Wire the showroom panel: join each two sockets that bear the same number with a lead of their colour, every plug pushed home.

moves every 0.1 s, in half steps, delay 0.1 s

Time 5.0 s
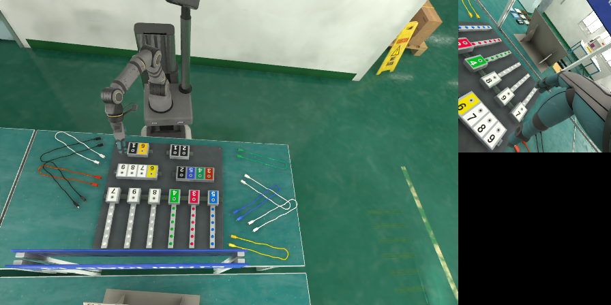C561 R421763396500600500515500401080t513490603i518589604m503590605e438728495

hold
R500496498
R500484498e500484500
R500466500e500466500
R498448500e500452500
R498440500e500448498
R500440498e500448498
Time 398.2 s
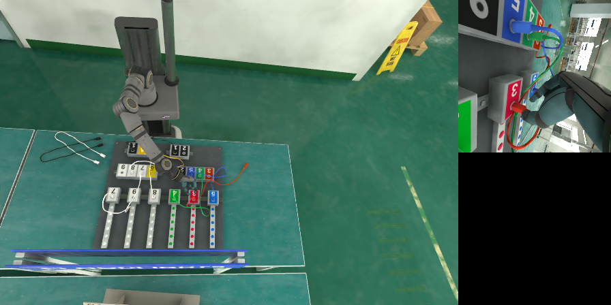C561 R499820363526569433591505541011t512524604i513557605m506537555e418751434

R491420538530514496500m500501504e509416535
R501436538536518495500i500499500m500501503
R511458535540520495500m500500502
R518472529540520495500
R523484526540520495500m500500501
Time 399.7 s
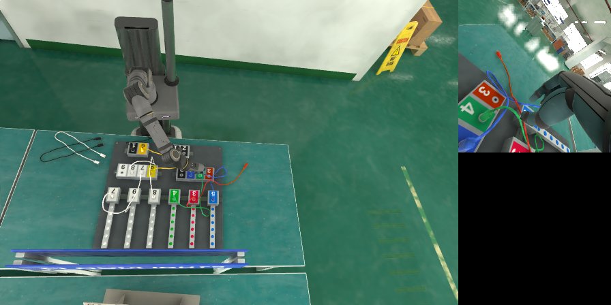C561 R509806384520598499597480490011t512523604i513556605m505537562e431734442

R524500522540518495500
R522500522540518495500
R522500522540520495500
R522502522540520495500
R522502522540520495500
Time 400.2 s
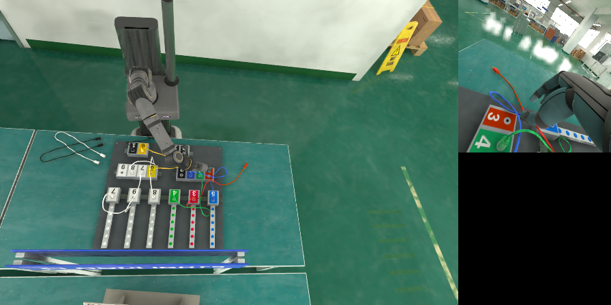C561 R514805389525594523594482472011t512523604i513556605m505537562e434737441

R522500522540520495500
R522500522540520495500
R522502522540520495500
R522502522540520495500
R518502519536518495500
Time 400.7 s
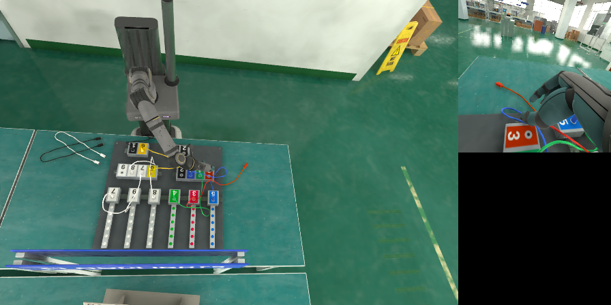C561 R521806396535581548587491452011t512523604i513556605m505537562e437739440

R513502514529516495500
R508500509524512496500
R503500506518508497500
hold
R498500502504502499500
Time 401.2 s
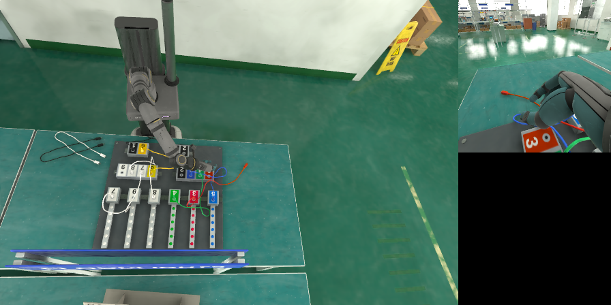C561 R524806399542569559582499442011t512523604i513556605m505537562e437741439

hold
hold
hold
B500504500
B500513500
B500527500
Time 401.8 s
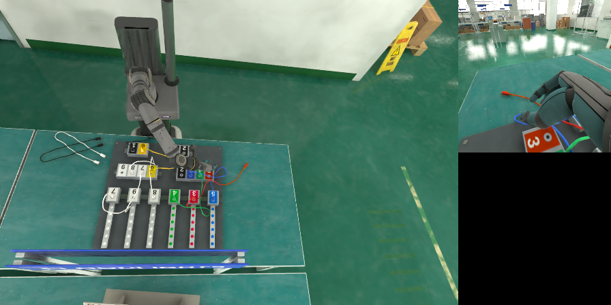C561 R524806399543568559581500442011t512523604i513556605m505537562e437741439

B500541500
B500552499
B500558499
B500560499
B500559500
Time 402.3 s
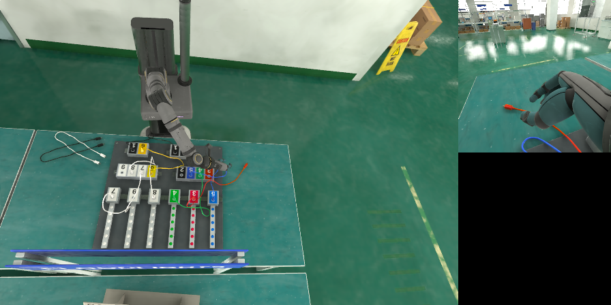C561 R543806402543568559581500442011t512523604i513556605m505537562e459741443

R498498498 B500555500
B500547499
B500535499
B500521500
hold
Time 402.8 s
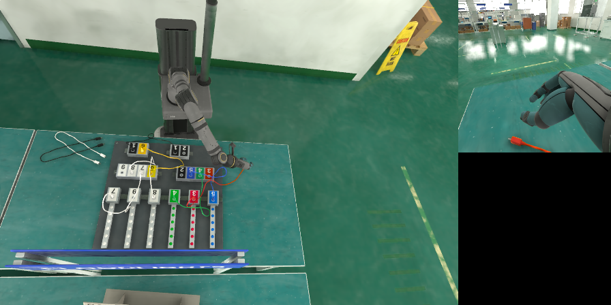C561 R571806406543568559581500442011t512523604i513556605m505537562e486741447

hold
hold
hold
hold
hold
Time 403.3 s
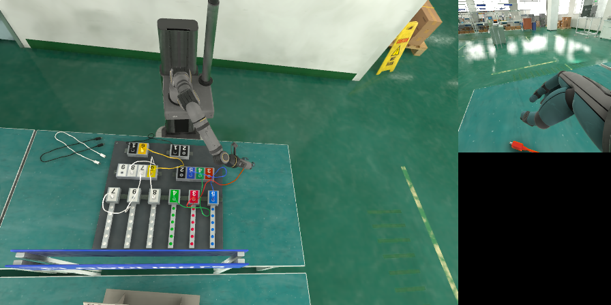C561 R574806406543568559581500442011t512523604i513556605m505537562e488741447

hold
R499512504
R500526508
R498546513500498500500
R497562517
R498580521500496500500
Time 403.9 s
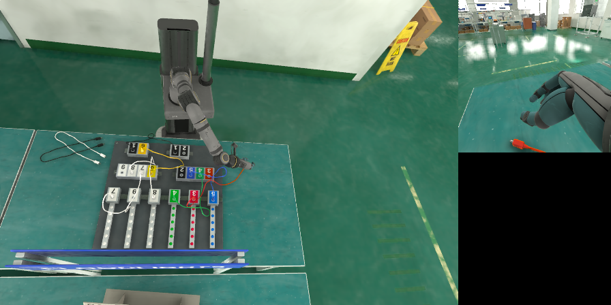C561 R574809407543568559581500442011t512523604i513556605m505537562e488743446

R498594523500496500500
R500604522500494500500
R500604520
R499588516500496500500
R498568513
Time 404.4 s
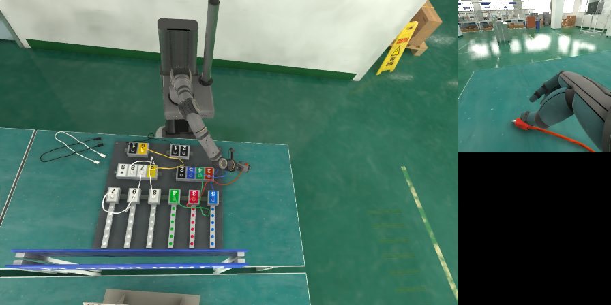C561 R574830412540568561583500445011t512523604i513556605m505537562e489755443

R497546507
R498532502
R498516500
hold
hold
